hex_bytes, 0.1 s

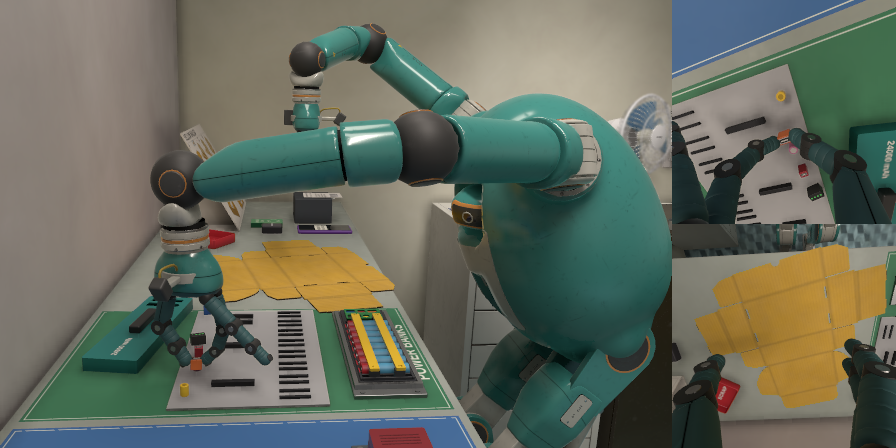R -61 176 1285, 0 100 0, 10 0 -99, 126, tips 0 -75 146, 12 74 147, -12 74 147. L -177 347 741, 5 100 0, -96 4 27, 55, tips 0 14 145, 12 -105 127, -12 -11 147. Base. Camera 386, 1 22 98, 100 -3 0

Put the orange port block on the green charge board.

80080080080080080000080080080080080080080080080078F7B27B5800800800AF0800800800800800800800800800800800800
